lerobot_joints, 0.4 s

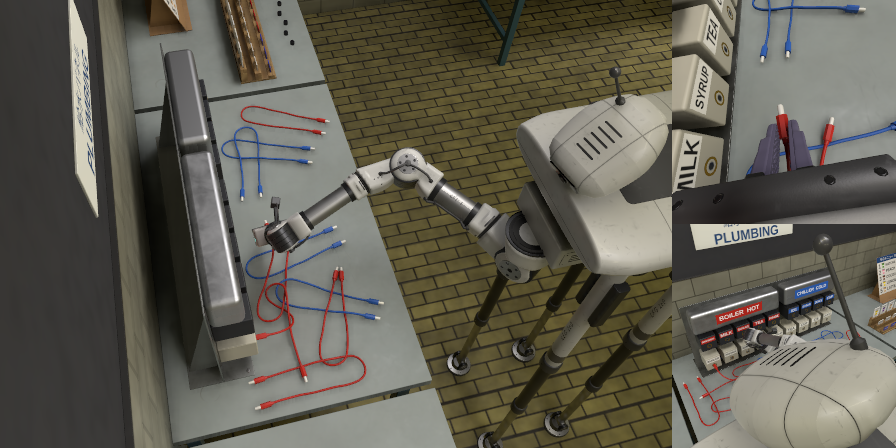R joints 57 104 -111 79 -112 84 109, 817 -355 92, 7 -66 -75, -99 -11 0, 12. Torso joints 660. Base. Camera 939 706 1640, -17 -55 -82, -97 25 3
{"j1.pos": 57.1, "j2.pos": 104.3, "j3.pos": -111.1, "j4.pos": 79.5, "j5.pos": -112.1, "j6.pos": 83.7, "j7.pos": 109.3, "grip.pos": 11, "t1.pos": 659.9, "forward.pos": 0.0, "left.pos": 0.0, "turn_left.pos": 0.0}

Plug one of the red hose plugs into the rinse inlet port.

{"j1.pos": 67.0, "j2.pos": 109.6, "j3.pos": -106.3, "j4.pos": 97.4, "j5.pos": -115.8, "j6.pos": 69.0, "j7.pos": 93.3, "grip.pos": 0, "t1.pos": 659.9, "forward.pos": 0.1, "left.pos": 0.0, "turn_left.pos": 0.0}
